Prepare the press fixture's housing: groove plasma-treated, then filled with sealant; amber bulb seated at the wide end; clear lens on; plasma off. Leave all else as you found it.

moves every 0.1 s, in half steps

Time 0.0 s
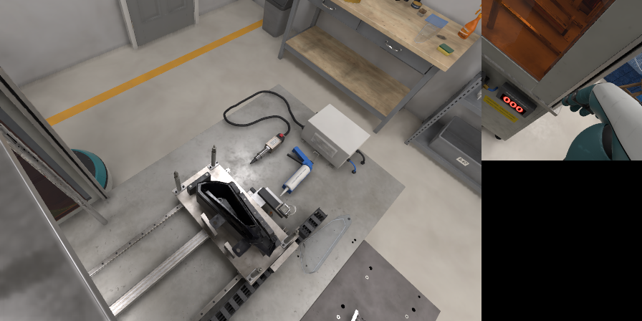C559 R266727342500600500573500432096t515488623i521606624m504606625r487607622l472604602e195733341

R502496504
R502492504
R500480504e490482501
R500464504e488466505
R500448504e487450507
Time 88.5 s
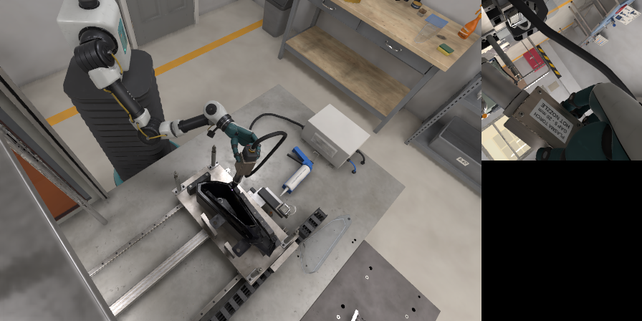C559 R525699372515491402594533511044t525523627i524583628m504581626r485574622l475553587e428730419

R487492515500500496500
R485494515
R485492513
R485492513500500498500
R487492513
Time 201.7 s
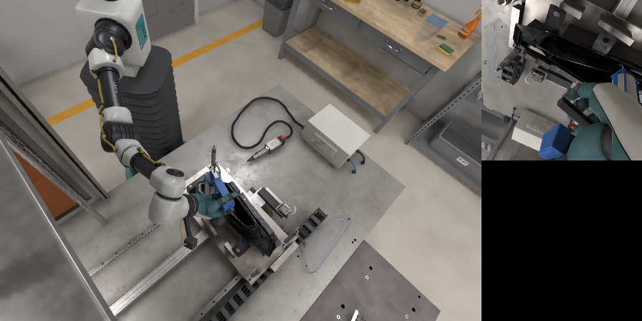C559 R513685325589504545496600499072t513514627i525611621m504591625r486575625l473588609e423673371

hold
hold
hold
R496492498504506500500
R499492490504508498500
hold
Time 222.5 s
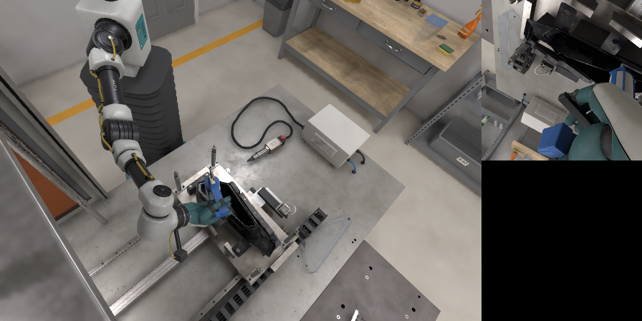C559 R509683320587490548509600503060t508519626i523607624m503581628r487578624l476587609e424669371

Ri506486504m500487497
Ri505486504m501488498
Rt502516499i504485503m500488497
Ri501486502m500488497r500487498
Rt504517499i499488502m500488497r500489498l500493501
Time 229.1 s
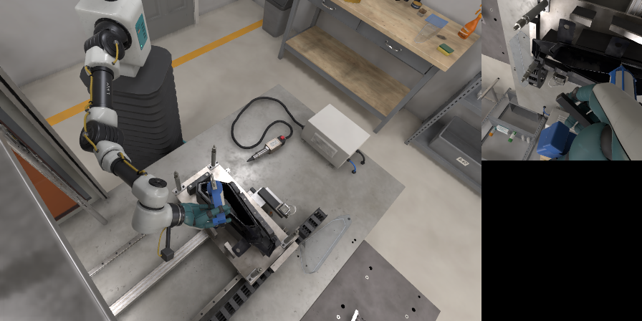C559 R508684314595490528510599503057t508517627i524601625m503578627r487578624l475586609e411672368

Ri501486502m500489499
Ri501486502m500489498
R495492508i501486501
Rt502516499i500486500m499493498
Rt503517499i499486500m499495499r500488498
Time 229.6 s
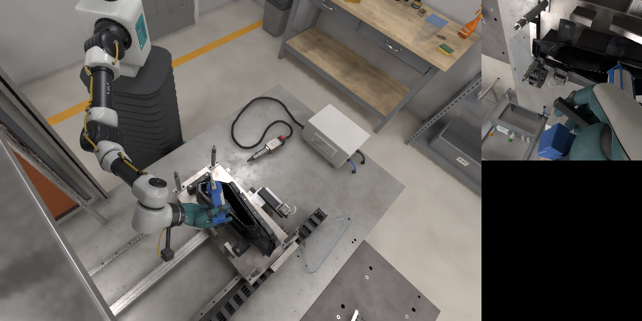C559 R508683314595490529510599503047t506516627i525584627m503572627r488575624l476585609e411672368

Rt504517499i498486499
hold
hold
Ri498490500
Ri500507500m500510500
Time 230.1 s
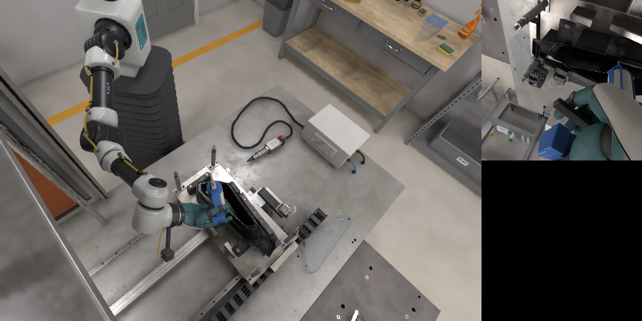C559 R508683314595490529510599503044t506516626i524580627m502571627r487575624l476584609e411672368

Ri501513499m500511501
Ri502514499m500512501
Rt502516499i503514498m500511500r500487498
Rt500515499i504513497m499509499
Ri504513496m499505499
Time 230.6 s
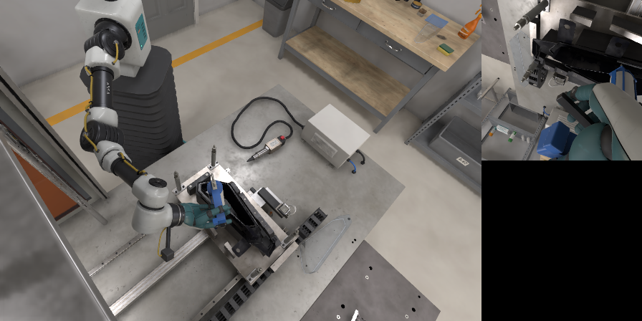C559 R508683314595490529510599503063t508517627i527602625m502589627r487577624l475586609e411672368

Rt499515499i502513495r501485498
Ri500509496l503493501
hold
hold
hold
R494494497504508502500
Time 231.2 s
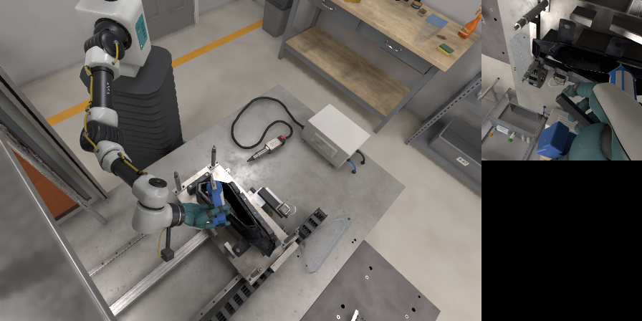C559 R508683314595490529510599503071t508517627i529615619m501590627r487578624l475587609e411672368

R493494489506514503500
R493494491
R492494499506506501500
hold
hold
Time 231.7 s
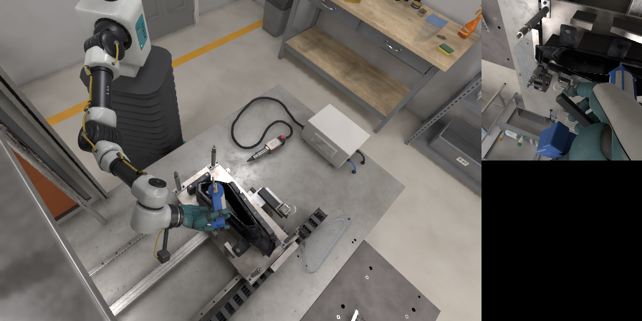C559 R508684311597490522509599504071t508517627i529615619m501590627r487578624l475587609e410672368

hold
Ri493491504m503487499
Ri493487505m502490501
Ri496487505m501491501
Ri502486503m500491500
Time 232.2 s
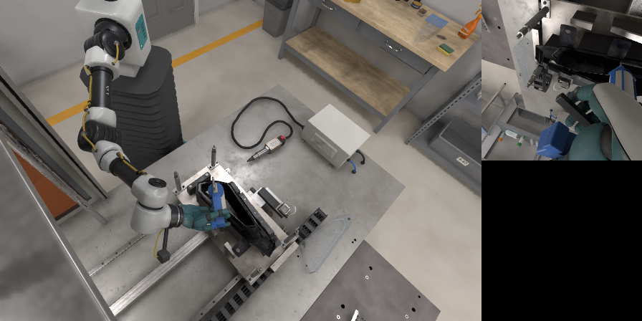C559 R508684311597490522509599504060t508517627i522603624m503580627r487578624l475587609e410672368

Ri502486503m500490499
Ri501486502m500489499
Ri500486501m500489498
Ri500486501m500488498
Rt502516499i499486500m500488497r500487498
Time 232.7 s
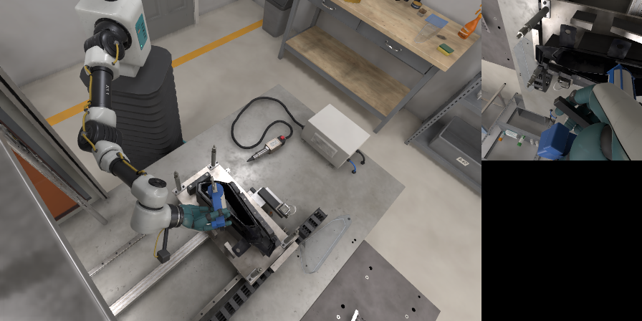C559 R508684311597490522509599504048t506517627i525586627m503573627r487576624l476586609e410672368

Rt503517499i498486499m500488496
hold
Ri498489500m501491499
hold
Ri500508500m500509500
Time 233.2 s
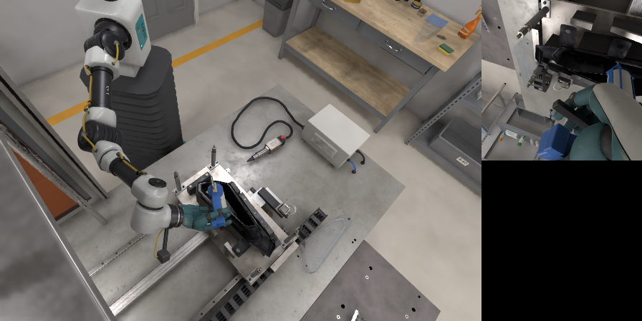C559 R508684311597490522509599504043t505516626i524579627m503569627r487574624l476584609e410672368

Ri501514499m499507499r500490498
Ri501514499m499506498
Rt502516499i502514498m499507499r500487498
Rt500516499i503513497m499509499
Rt500515499i503513496m499511500
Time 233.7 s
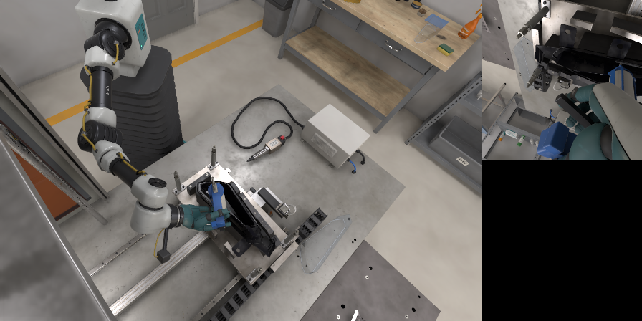C559 R508684311597490522509599504058t507517627i525599626m502580625r487577624l475586609e410672368

Rt499515499i502513495m500510500r501485498
Rm500505501
hold
hold
R505494494506504503500
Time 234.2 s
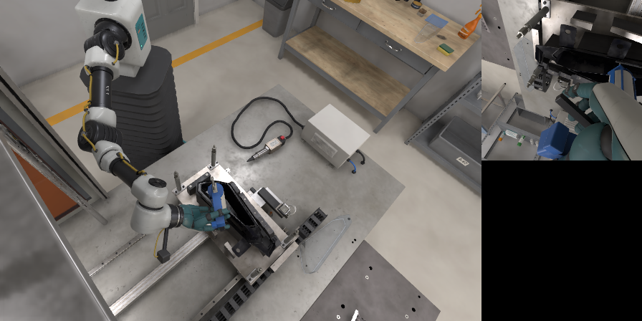C559 R508684311597490522509599504071t507517627i528614620m502590626r487578624l475587609e410672368

R513496485508508505500
R515496489
hold
hold
R493492509
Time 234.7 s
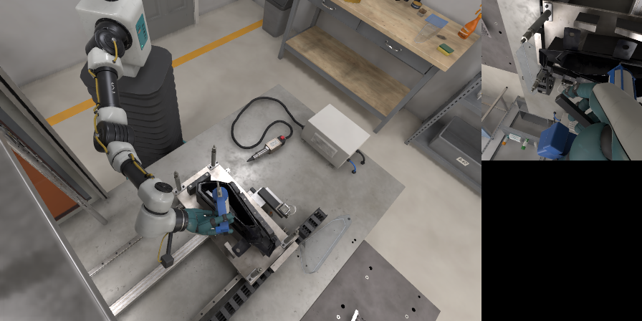C559 R511685308598491519508600506071t506517627i528614620m502590626r487578624l475587609e419672370

hold
Ri493487504m502488499
R495492510i494487504m501491501
Ri497487504m500491501
Ri502486503m500492501
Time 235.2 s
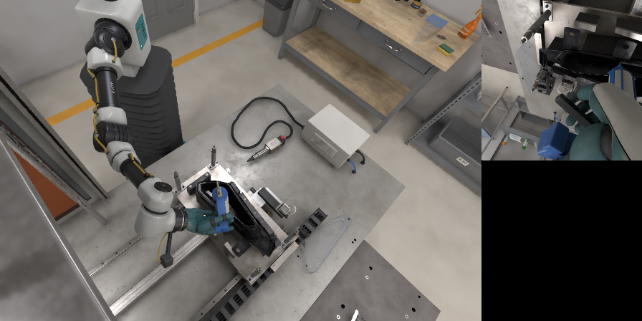C559 R511684308598491519508600506060t506517627i522601624m503581627r487578624l475587609e419672370

Ri502486502m500491500
Ri501486502m501490500
Ri500486501m501490499
Rt501516499i499486500
Ri499486499m500494499
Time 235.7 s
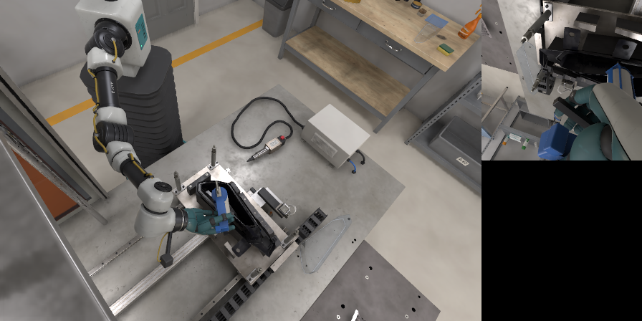C559 R511684308598491519508600506047t505516626i524583627m504573627r487576624l476586609e419672370

Rt503517499i498486499r500487498
hold
hold
hold
Ri501512500m500511501
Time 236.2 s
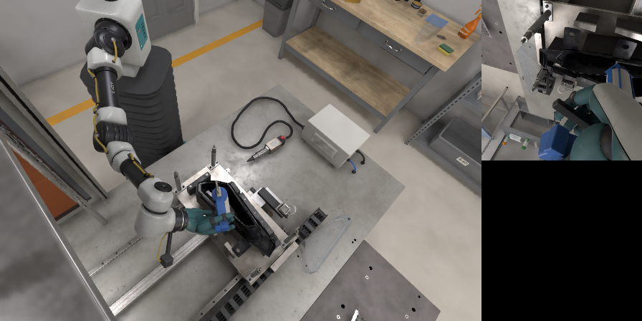C559 R511684308598491519508600506045t504516626i524579626m503572627r487575624l476585609e419672370

Ri501513499m500512501
Ri501514499m501512501
Rt501516499i501514498m500511500r500486498
Rt500516499i502514497
Rt499516499i502513496m499503499
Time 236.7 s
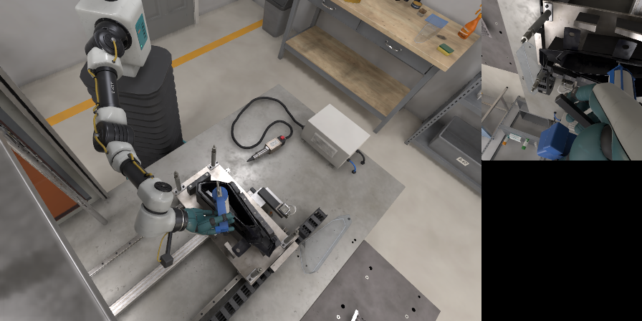C559 R511684308598491519508600506064t507517626i526602624m503589628r487578624l475586609e419672370

Ri502511496r501484498l503493501
hold
hold
R496494500506508505500
R497496494506512505500
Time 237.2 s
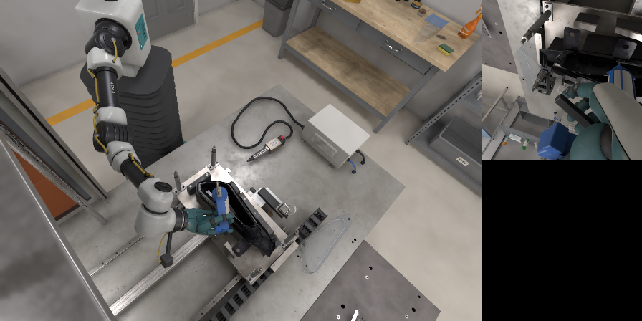C559 R511684308598491519508600506070t506516627i528613621m503589628r487578625l476587609e419672370

R496494496506510503500
hold
R493492507
R493492507504502502500
hold
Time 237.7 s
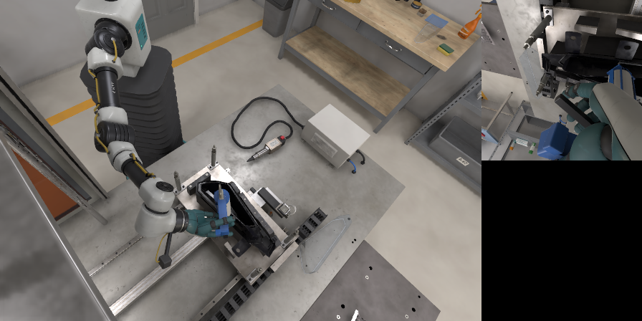C559 R511685306599492513507600507070t506516627i528613621m503589627r487578625l476587609e420672370

hold
R495494510504500500500
hold
R493494509
hold
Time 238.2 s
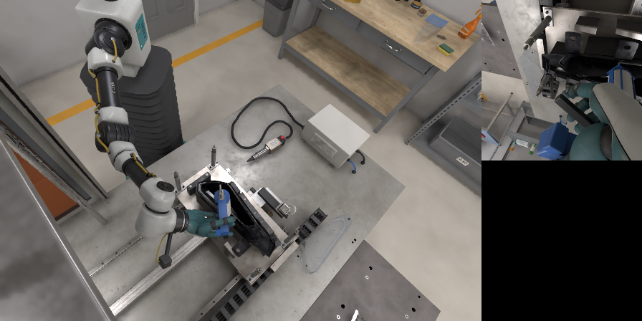C559 R511685305599493513507600507070t506516627i528613621m503589627r487578625l476587609e420672370

hold
R493492509i494487504m501487498
Rm500489500
Ri497487504m500490500
Ri502486503m500491500
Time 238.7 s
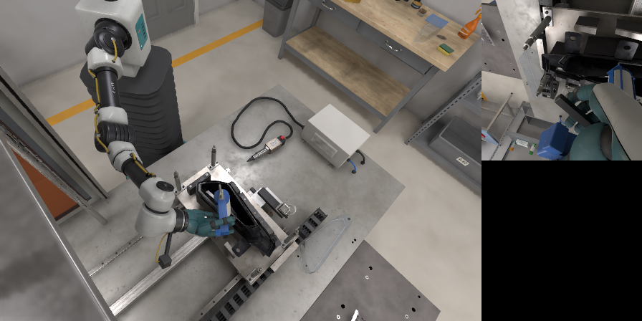C559 R511685305599493513507600507058t506516627i522600625m503579627r487578625l476587609e420672370

Ri502486502m500490499
Ri500486501m500489499
Ri499486500m500489498
Rt501517499i499486499m500488497
Rt502517499i500487499m500489497r500486498
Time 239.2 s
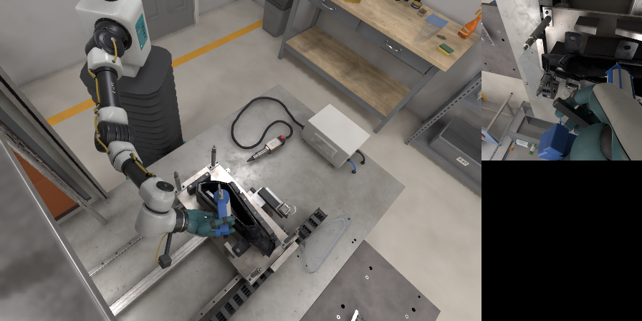C559 R511685305599493513507600507046t504516626i524581626m503572627r487576625l476586609e420672370

hold
hold
hold
Ri501508500m500508500
Ri500507501m500511501
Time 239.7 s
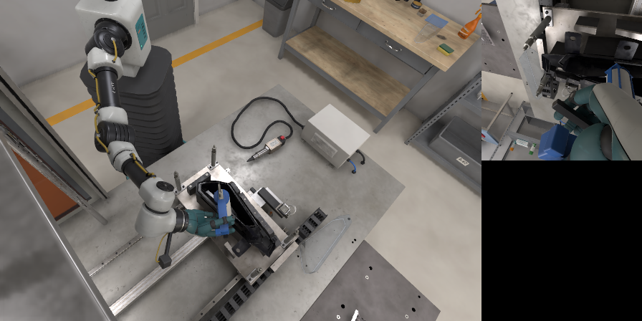C559 R511685305599493513507600507046t504515626i524580626m503572626r487575625l476585609e420672370

Ri501514499m500511501
Rt501517499i502514498m500512500r500485498
Rt500516499i502514498m499510500
Ri502513497m499507499
Ri502513496
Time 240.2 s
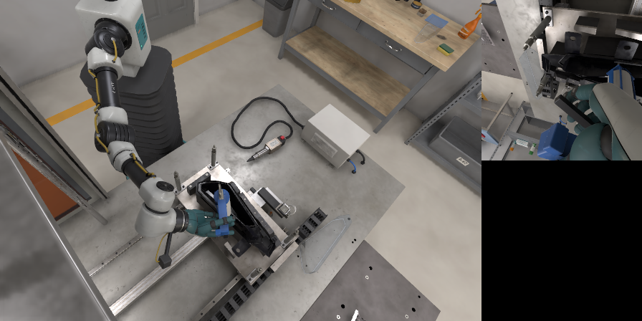C559 R511685305599493513507600507065t505516626i527603624m502589627r487578625l475586609e420672370

Rt499516499i501511496r501483497
hold
hold
R496494500506508501500
R497496490508514501500
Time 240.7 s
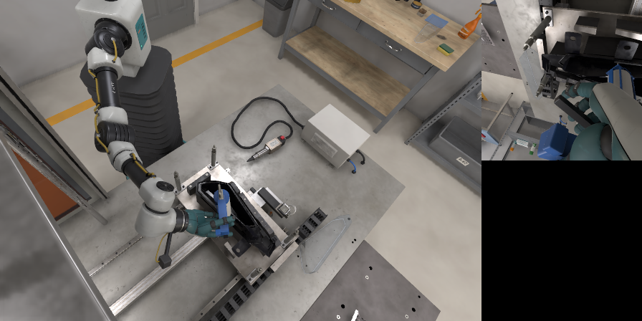C559 R511685305599493512507600507072t505515626i528613620m502590626r487577625l475586609e420672370

R497496492508512503500
R496496502506506503500
hold
hold
hold
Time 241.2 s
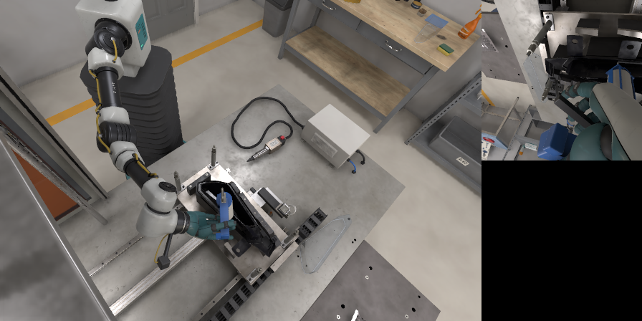C559 R512685303600493506506599509072t505515626i528613620m502590626r487578625l475586609e421673370

hold
Ri494495503m502493499
Ri494487504m502489500
Ri496487504m500492501
Ri501486504m500492501
Ri502486502m500491500
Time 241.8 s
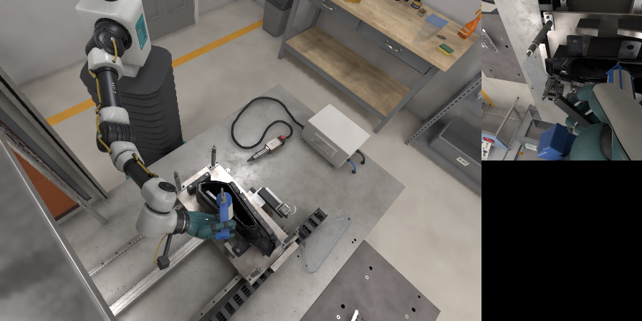C559 R512685303600493506506599508059t505515626i523599625m503580627r487578625l475586609e421673370

Ri501486502m500491500
Ri500486501m500491500
Ri500486500m500490499
Rt501517499i500486499m500490498
Rt502517499i500486499m500492499r500486498
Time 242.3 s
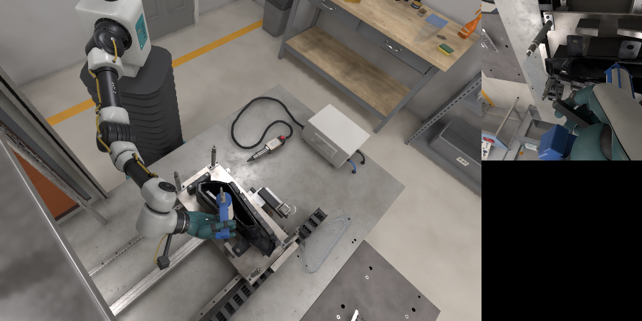C559 R512685303600493506506599509047t503515626i524581627m503572627r487575625l476585609e421673370

hold
hold
hold
Ri501513500m500510501
Rm500511501
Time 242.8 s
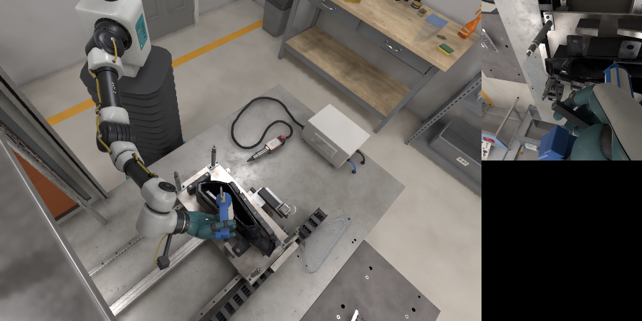C559 R512685303600493506506599509047t502515626i525580627m503572628r487575625l476585609e421673370

Ri501514499m500511501
Rt501516499i502514498m500511500r500485498
Rt500516499i502514497m500510499
Rt499516499i502513496m500506499r501483497
Ri502512496
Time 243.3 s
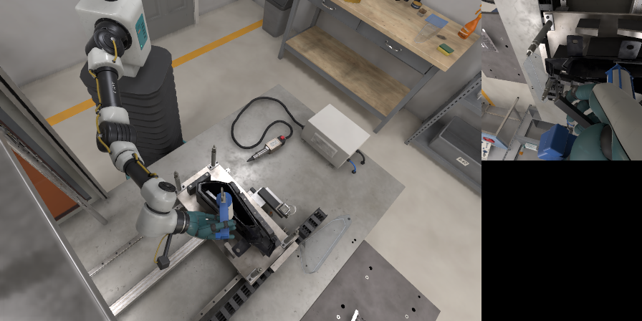C559 R512685303600493506506599509066t504515626i527603624m503589628r486577625l475586609e421673370

Rm500499500
hold
hold
R494494497508508501500
R493496487512514501500
